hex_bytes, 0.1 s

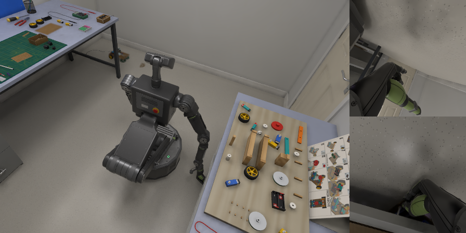R 432 1691 818, 63 41 -66, -31 91 27, 0, tips 16 38 124, 22 52 126, 7 52 126, -12 52 122, -27 49 109. L 63 1530 1581, 77 -10 64, -56 -59 58, 70, tips 15 12 123, 15 -101 125, 6 -44 74, -10 -41 66, -22 -39 59. Base. Camera 1727, 7 73 68, 99 -10 0

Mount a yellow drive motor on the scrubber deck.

7E58027F7800800800FFF800800800800800800800800800800800800800800800800800800800800800470800800800800800800800800800800800800800800800800800800
